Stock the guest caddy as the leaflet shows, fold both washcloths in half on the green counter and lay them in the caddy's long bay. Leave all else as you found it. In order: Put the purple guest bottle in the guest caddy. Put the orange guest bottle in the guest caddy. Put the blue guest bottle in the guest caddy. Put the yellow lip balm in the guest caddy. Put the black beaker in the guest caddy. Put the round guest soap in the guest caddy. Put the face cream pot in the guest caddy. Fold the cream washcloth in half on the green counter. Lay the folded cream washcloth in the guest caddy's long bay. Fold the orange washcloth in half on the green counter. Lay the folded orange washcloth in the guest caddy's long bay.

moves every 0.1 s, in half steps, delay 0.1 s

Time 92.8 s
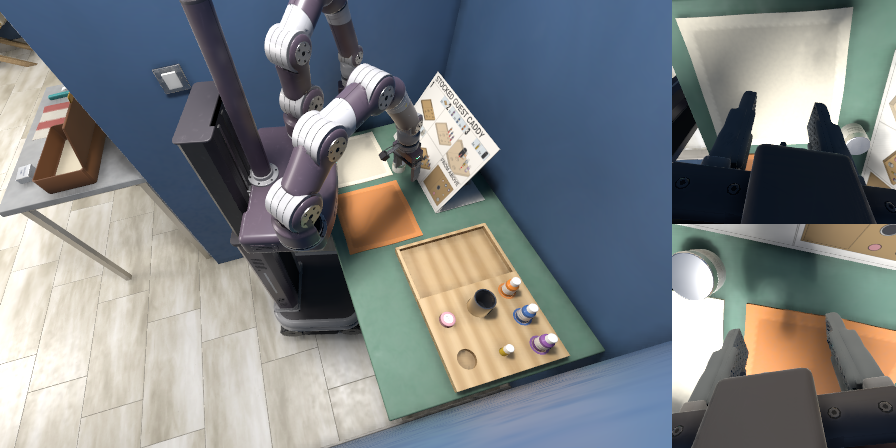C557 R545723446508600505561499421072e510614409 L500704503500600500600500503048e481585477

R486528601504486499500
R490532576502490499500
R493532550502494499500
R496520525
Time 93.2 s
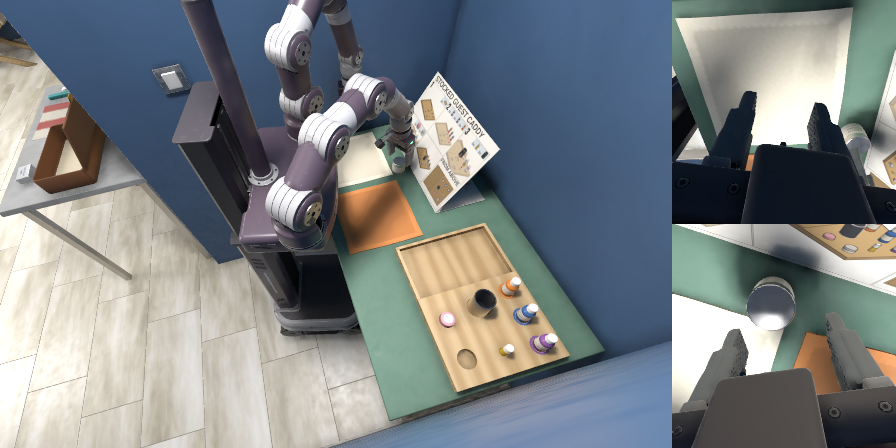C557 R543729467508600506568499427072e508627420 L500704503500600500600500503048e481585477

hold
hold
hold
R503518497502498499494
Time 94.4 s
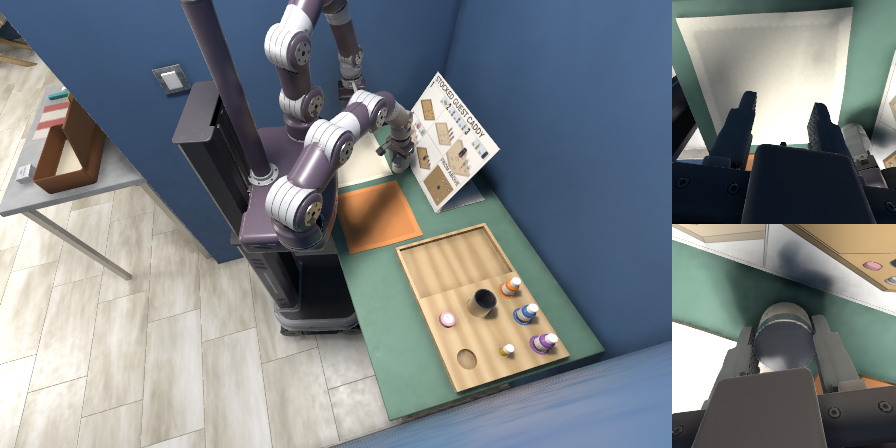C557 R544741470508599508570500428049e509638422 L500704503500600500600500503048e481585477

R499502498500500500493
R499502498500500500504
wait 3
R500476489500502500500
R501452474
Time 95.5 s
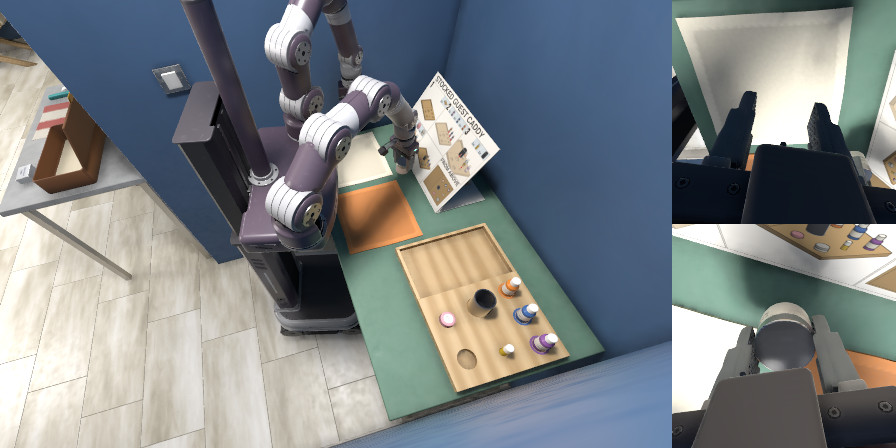C557 R547730457509599508565500424049e510625416 L500704503500600500600500503048e481585477

R515474390498518501500
R516478387498520501500
R516482387498520501500
R517484385498520501500
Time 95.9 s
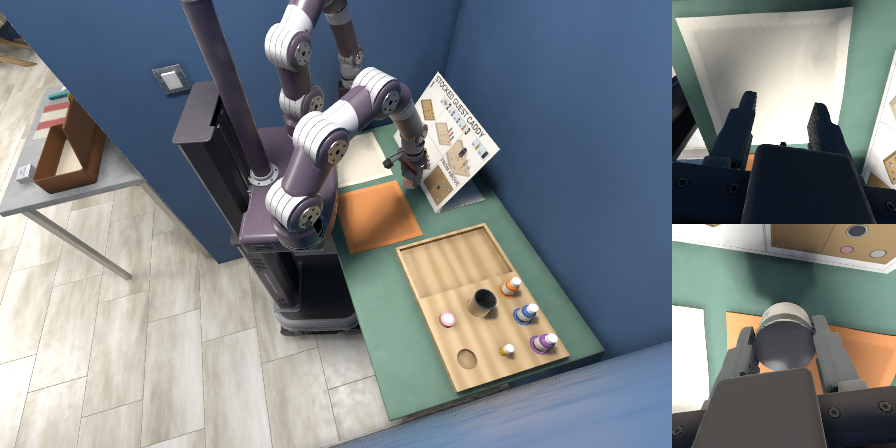C557 R550725435509599507555501416049e513613404 L500704503500600500600500503048e481585477

R517484385498522501500
R517486385498524501500
R517490385498526501500
R515492386498526501500
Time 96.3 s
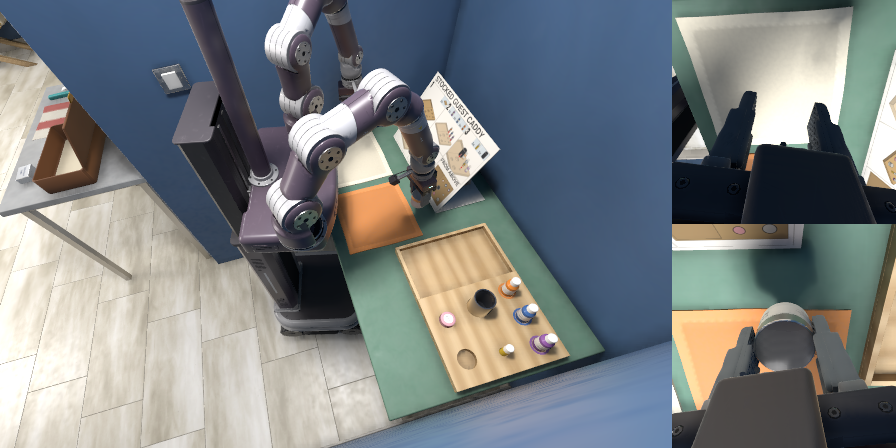C557 R554722411509599505540501409049e516606391 L500704502500600500600500503048e481585477

R515492386498528501500
R517492385497530499500
R518492387499530498500
R515494386500530500500
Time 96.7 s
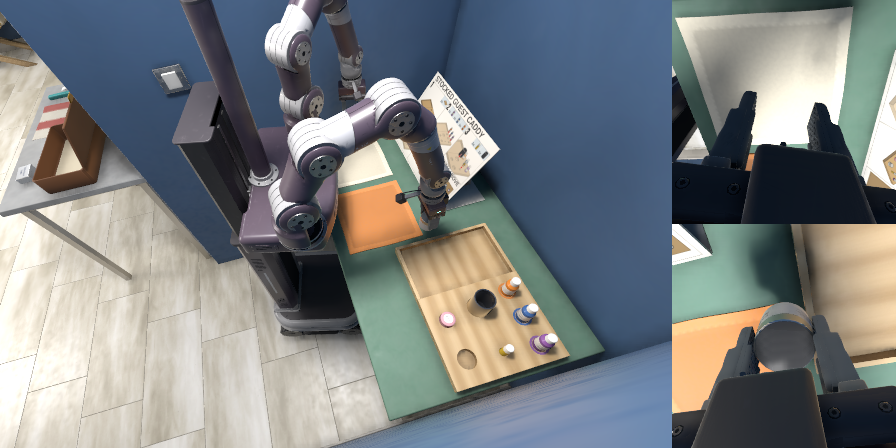C557 R558721388510599503521501402049e519603378 L500704502500600500600500503048e481585477

R515496386498530501500
R517498385498530501500
R517498385498530501500
R515498386498530501500
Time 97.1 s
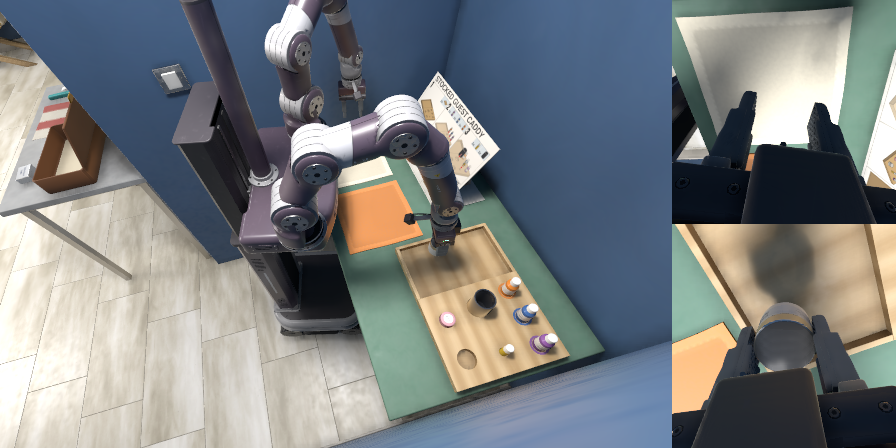C557 R562720365510599502500502400049e521602364 L500704502500600500600500503048e481585477

R515498386497530499500
R515500386497528499500
R515502386497528499500
R515504386498526501500
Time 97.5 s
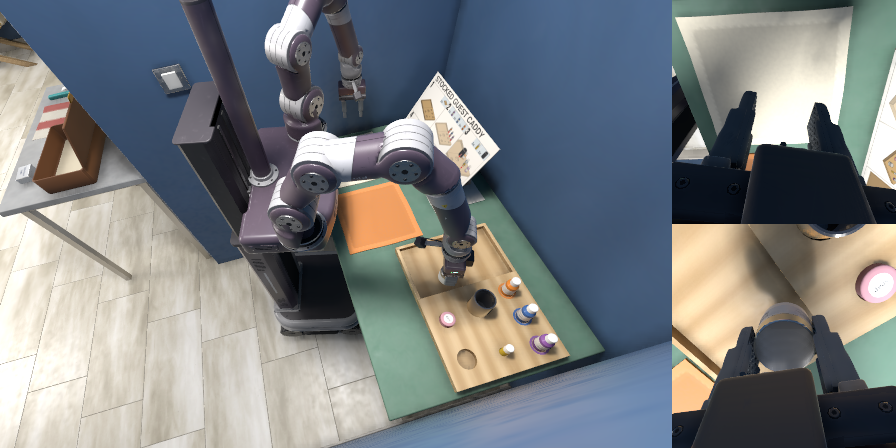C557 R566721342510599499479501402049e523604351 L500704502500600500600500503048e481585477

R518504387500524500500
R518504387499524498500
R516508387497524499500
R515510386497522499500
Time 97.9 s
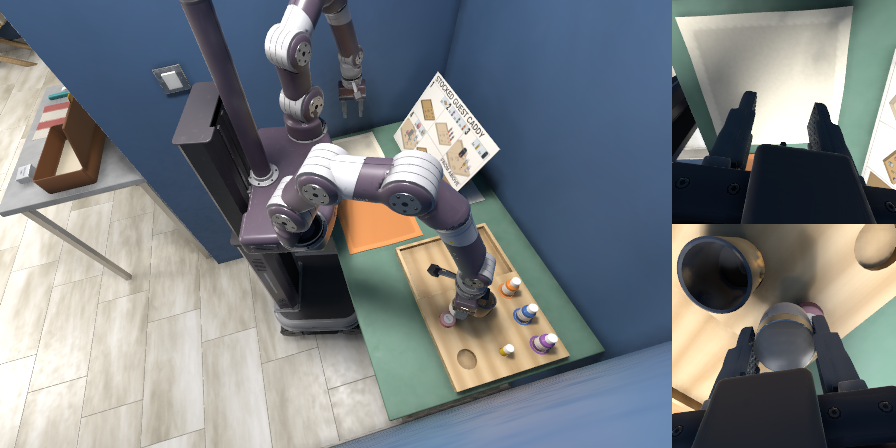C557 R569722321510600498464502407049e524609337 L500704502500600500600500503048e481585477

R516514387497520499500
R514520393498520501500
R510526417498514501500
R507526444497508499500
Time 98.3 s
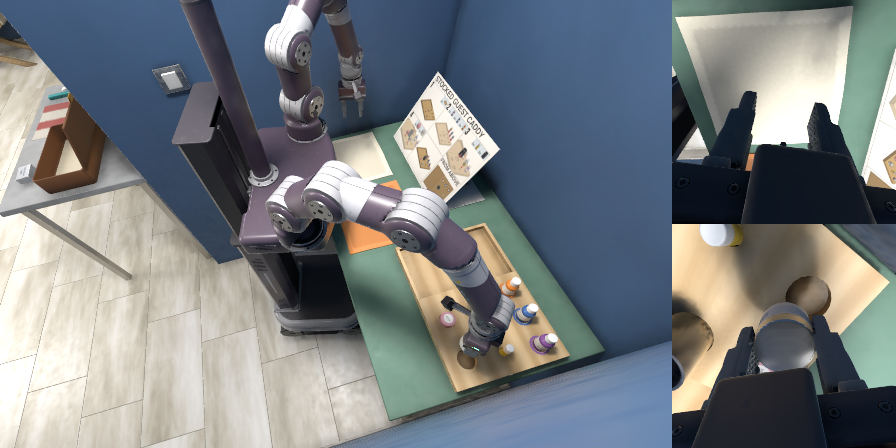C557 R573726296508600496449501414049e526618325 L500703502500600500600500503048e481585477

R503516473
R499504492499502498500
hold
hold
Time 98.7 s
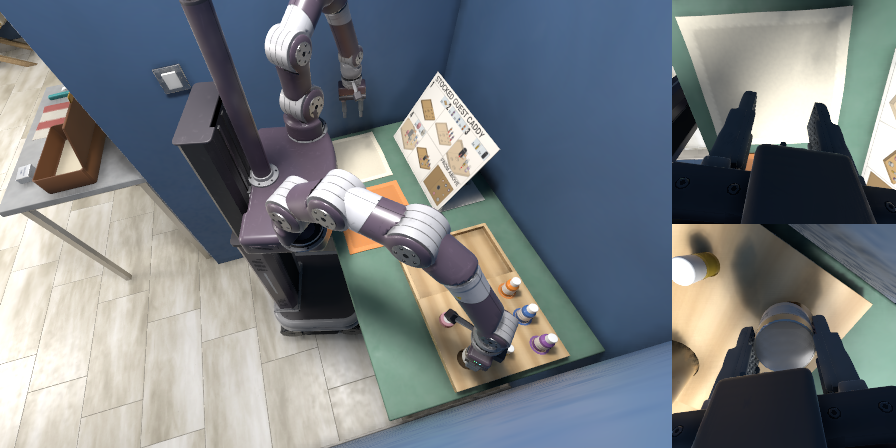C557 R574730291509599495447501415049e526624321 L500703502500600500600500503048e481585477

hold
hold
hold
R499496503
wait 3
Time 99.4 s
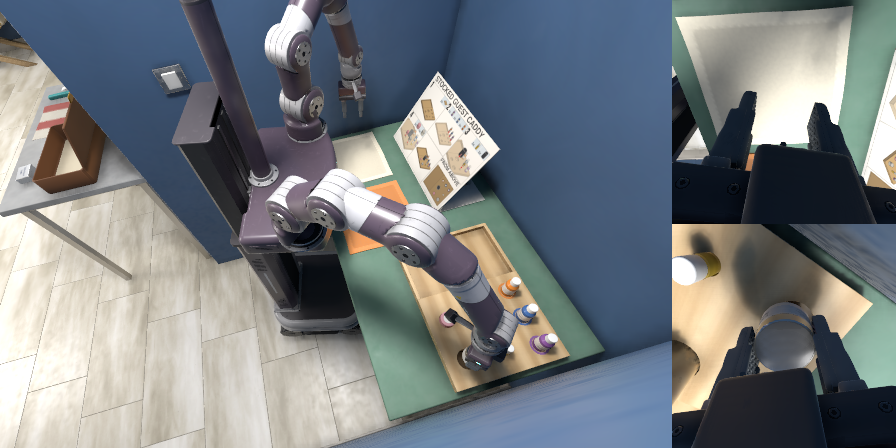C557 R574729292509599495447501415049e526623321 L500704502500600500600500503048e481585477

R491496499
R484492497
R487492499
hold
hold
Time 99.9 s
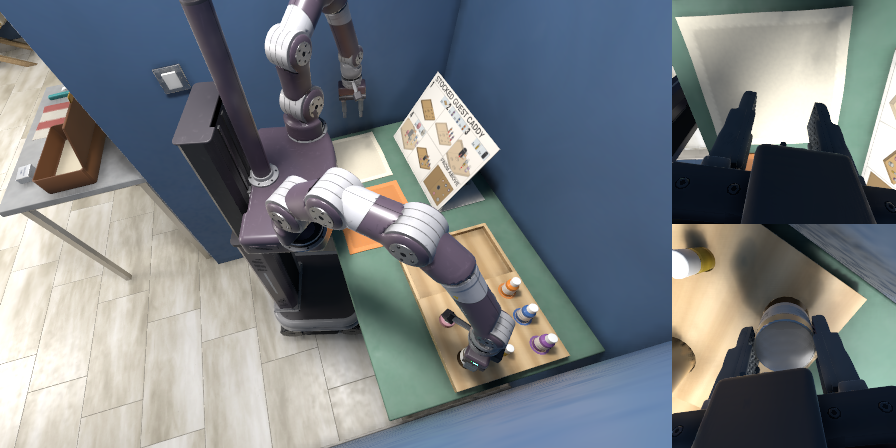C557 R572729291509599495447501415049e525622321 L500703502500600500600500503048e481585477

hold
R498512501
R498526501
R498532501
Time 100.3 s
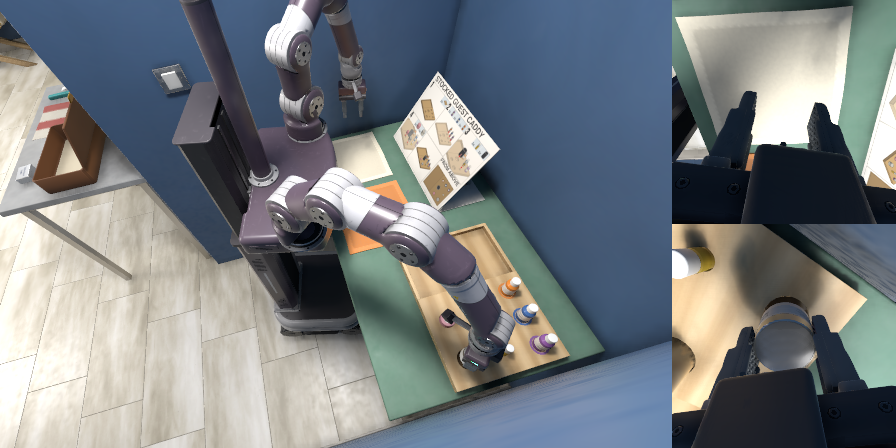C557 R572730291509599495447501415049e526623321 L500704502500600500600500503048e481585477

R499528503
R499526503
R498524501
R498514501
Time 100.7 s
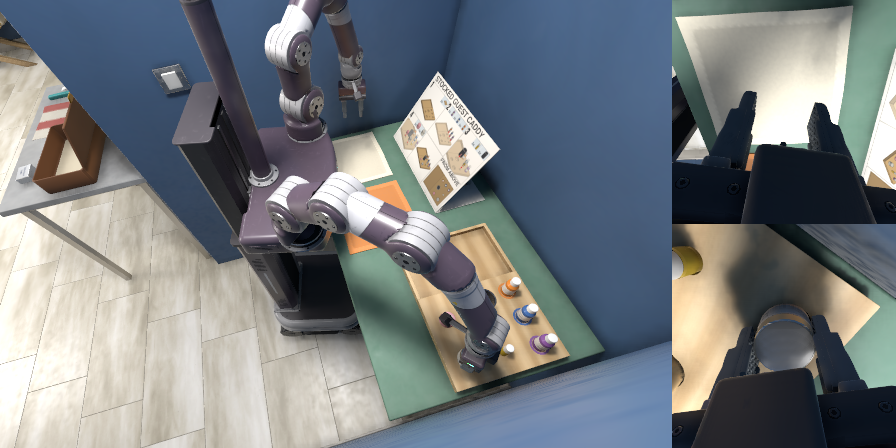C557 R572737291509600496447501415049e527628320 L500703502500600500600500503048e481585477

R498504501
hold
hold
R498500501500500500515 L504502499500502500500
R498498501 L508504499500504500500
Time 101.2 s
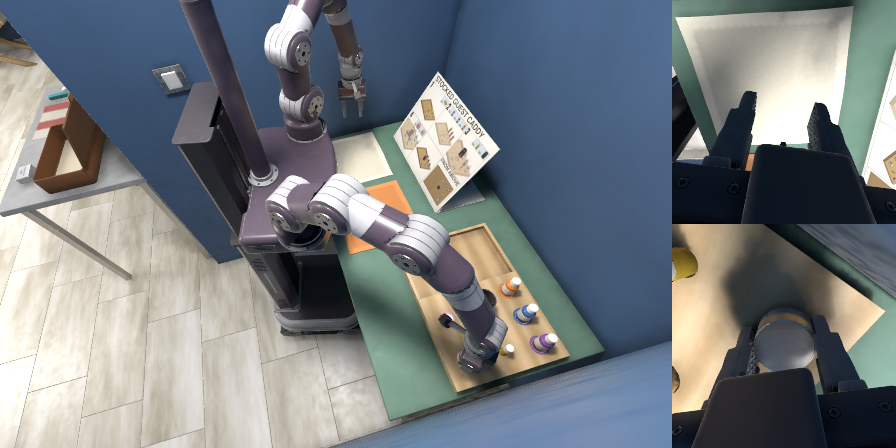C557 R572738291509599495447501415049e527629320 L500704502500600500600500503048e481585477

R498496501 L512506498500506500500
R498488501 L512504498500506500500
R498466505 L510504498500506500500
R495444517500496500500 L510506498
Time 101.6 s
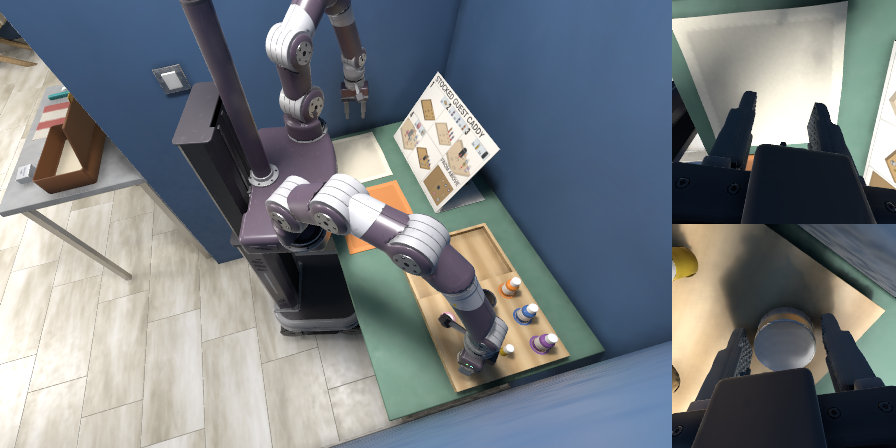C557 R572738291509599495447501415064e527629320 L503705502500600500600500499048e483586477

R493440550501488502500 L510506498499504498500
R489448581501480502500 L510506498499506498500
R486460601501476504500 L512506498500506500500
R486470605501474504500 L512506498500506500500
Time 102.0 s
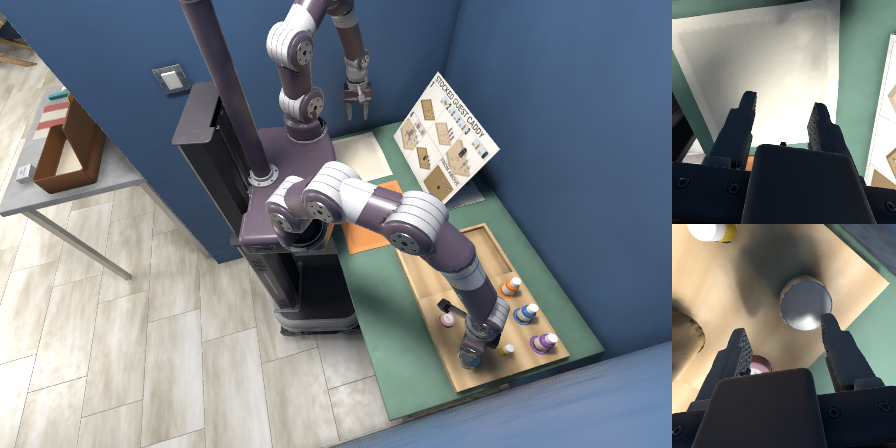C557 R571727301509600496454501411064e525617326 L505706501500600500600500496048e485587478

R483478609501472504500 L514508497500506500500
R478482608503468503500 L516510498499506498497
R476486609503466503500 L518510498499506498500
R474490610501466504500 L518510496500508500500
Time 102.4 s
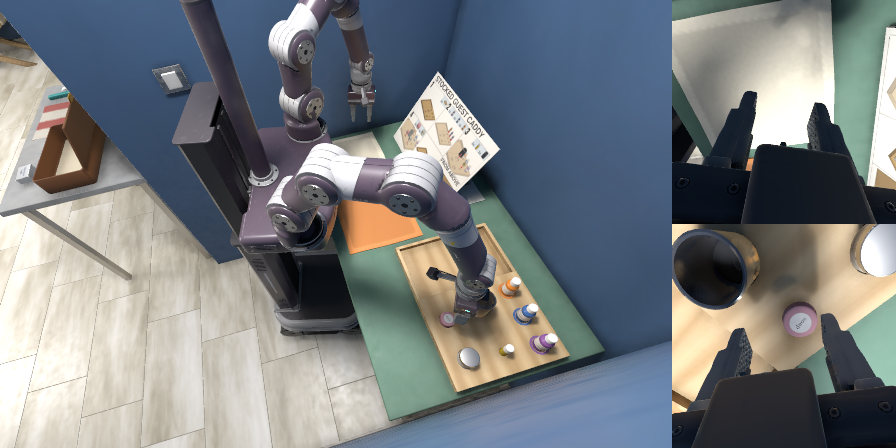C557 R567721323508600498473500404064e524608338 L509708501500600500600500491045e488588479

R474492608501466504500 L518510496502508499500
R471492607502464506500 L516512496499506498500
R469494607502464506500 L515512494499506498500
R466496604501464504495 L518510496500506500497
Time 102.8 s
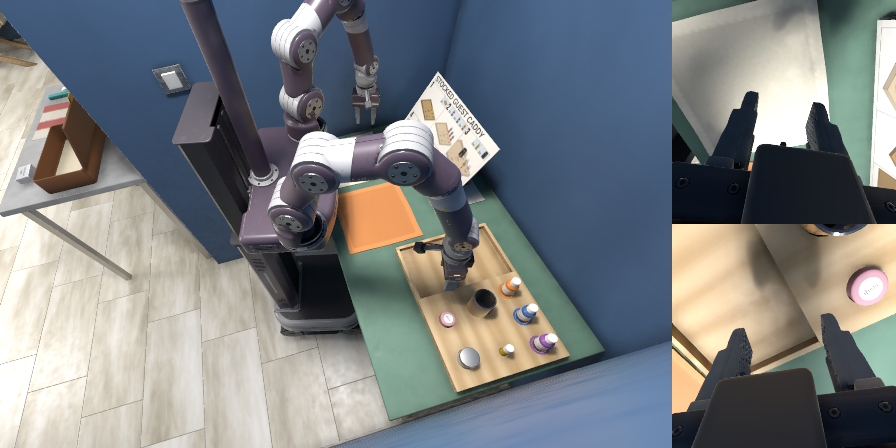C557 R562720345505600500497500400064e522603351 L513711500500600500599500486045e491591480

R467498602501462504500 L518512496500506500500
R465498600501462504495 L515514494500506500500
R462500599501462504500 L513514495499506498500
R462500599501462504495 L511514496499506498495
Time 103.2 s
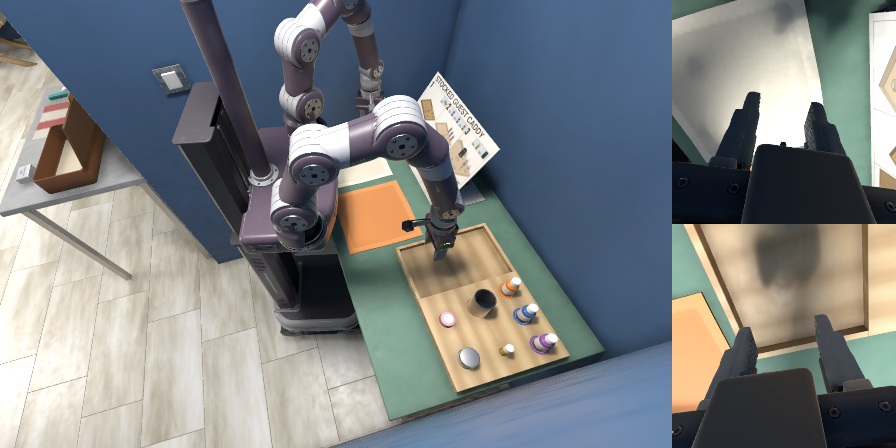C557 R556719367503600500524500403054e520601364 L517714499499600500598501482042e495593481

R461500597501462502500 L512514498
R461502596501462502494 L513516495500504500500
R457504597501464502500 L513516495502506499500
R455504598501464502495 L513514495502506499496
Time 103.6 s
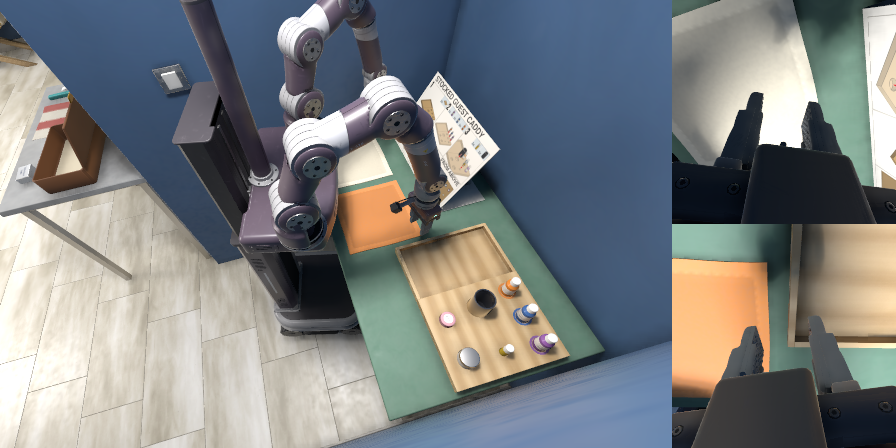C557 R548719387501600500549499413043e516600377 L520717499500600500598500478037e498596482

R451504599503462501500 L513514495500504500500
R449506600503464501496 L511514496499504498500
R449508600502464499500 L509512497
R447508598502464499500 L505512496500502500500
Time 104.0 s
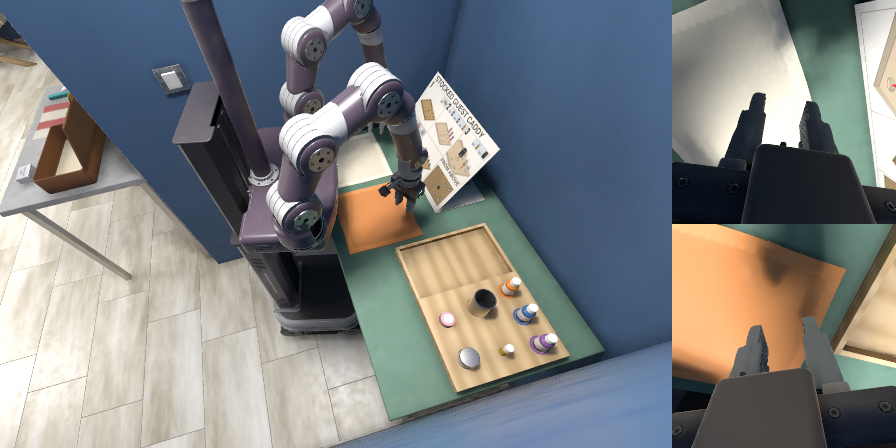C557 R538720407501600500570499428034e511601390 L523721498500600500597500475033e502599482

R445510595503466501500 L503510497500502500500
R444512595503468501500 L501508497
R443514594503468501500 L499508498
R440516592503468501497 L499508498
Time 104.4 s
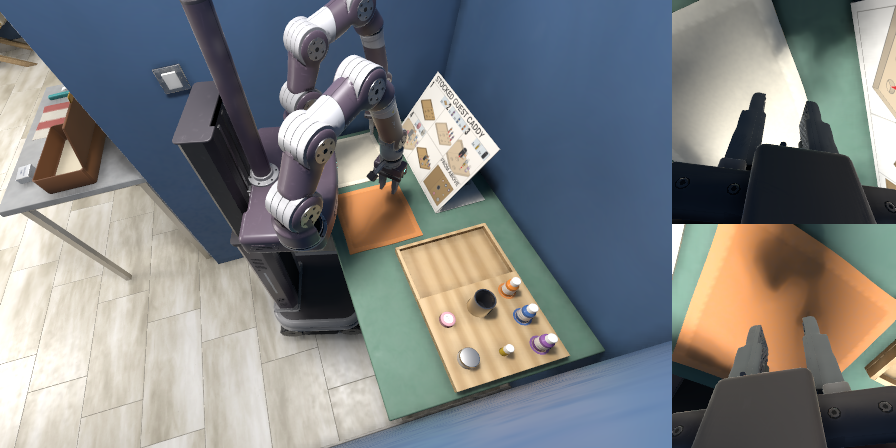C557 R527723428501600500585499448034e504604402 L524724498500600500596500473033e504601483

R440522591501470502500 L501508497
R443526583500474500500 L501508497500502500500
R455532563502480499500 L501510497
R470530541503486501500 L501508497
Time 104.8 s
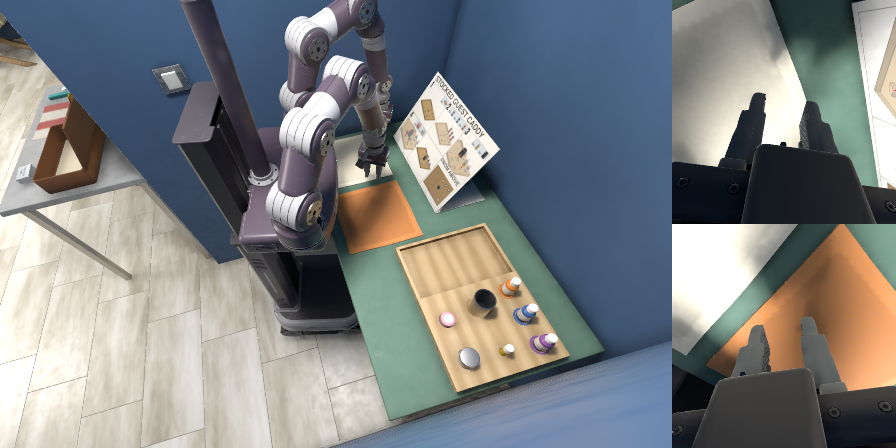C557 R515727446501600499594499467031e496611414 L524726498500600500596500473033e505603484

R484520519 L500504496
hold
R497500499
R497500499502500499500
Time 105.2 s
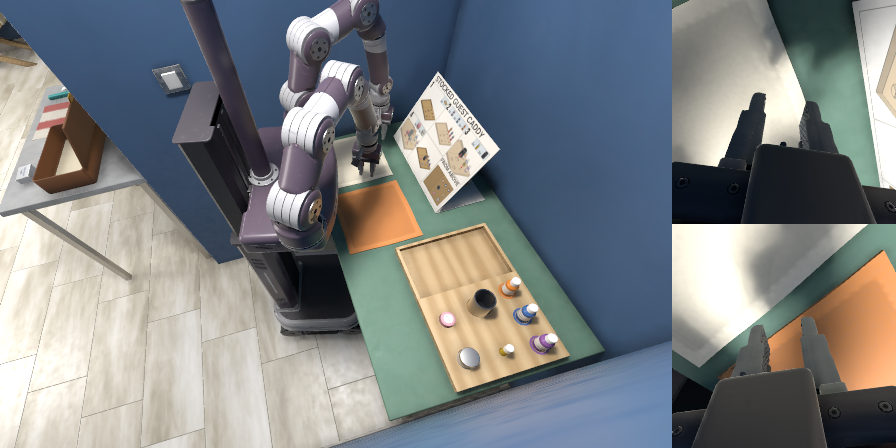C557 R512732452500600500596500473031e494615418 L525727498500600500596500472033e506604484

hold
hold
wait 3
R499498496
hold
